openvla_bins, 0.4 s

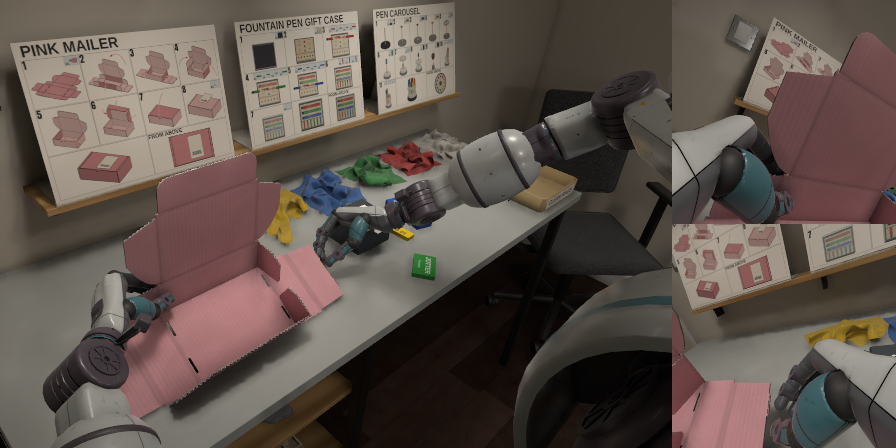R -22 71 1230, -58 80 -15, -72 -42 56, 12, tips 22 42 153, 30 74 154, 6 74 154. L -311 124 964, 42 2 91, 69 65 -33, 0, tips 19 -47 152, 26 -66 154, 8 -62 153. Base. Camera 763, 10 -85 -52

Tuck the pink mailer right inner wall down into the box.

110 148 122 119 122 134 27 128 128 128 128 128 128 128 128 128 128 128 128 128 128 128 0 129 127 128 128 127 129 128 130 126 128 128 128
